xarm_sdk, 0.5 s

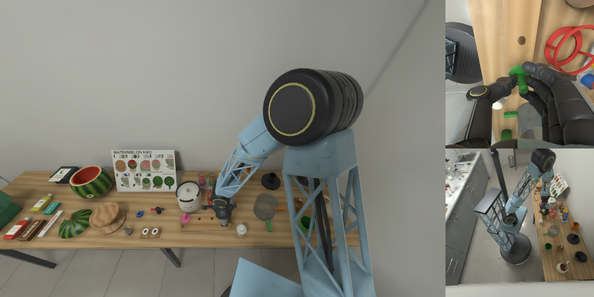R 368 366 118, 13 -1 -99, 91 39 11, 10, tips 0 -15 175, 30 13 176, 0 18 179, -30 10 176. Base. Head 22 41. Camera 19 236 933, 70 28 -66, 37 -93 0
arm.set_servo_cartesian([367.6, 365.8, 117.8, 173.6, 3.4, 113.0])
arm.set_gripper_position(55)
arm.move_thumb(0.0, -14.9, 174.6)
arm.move_index(30.3, 12.7, 175.8)
arm.move_middle(0.0, 18.3, 178.8)
arm.move_ring(-30.3, 10.3, 175.9)
base.move(0.0, 0.0, 0.0)
head.move(21.9, 41.3)

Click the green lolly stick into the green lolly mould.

arm.set_servo_cartesian([394.4, 386.8, 207.2, 173.7, 3.5, 113.0])
arm.set_gripper_position(0)
arm.move_thumb(0.0, -6.9, 171.0)
arm.move_index(30.3, 12.3, 175.6)
arm.move_middle(0.0, 7.5, 175.2)
arm.move_ring(-30.3, 10.0, 175.9)
base.move(0.1, 0.0, 0.0)
